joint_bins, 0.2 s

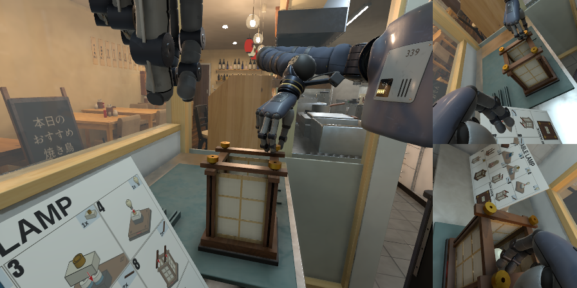R joints 98 41 -105 143 50 -63 68, 357 -43 239, 3 -2 -100, 70 71 1, 31, tips 15 24 125, 24 69 126, 6 70 126, -10 41 63, -22 39 58. L joints 88 60 -64 72 119 -102 -69, 521 370 384, 0 0 -100, 0 100 0, 20, tips 15 -29 124, 24 -65 125, 6 -64 125, -10 -40 66, -21 -39 60. Torso joints 761. Base. Camera 482 520 380, 4 -97 -24, -100 -5 2

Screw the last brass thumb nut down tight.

131 137 124 123 143 153 90 81 128 128 128 128 128 128 128 128 128 128 128 129 129 128 129 128 128 128 128 128 128 128 54 128 128 128 128 128 128 128 128 128 128 128 128 128 128 128 128 128 128 128
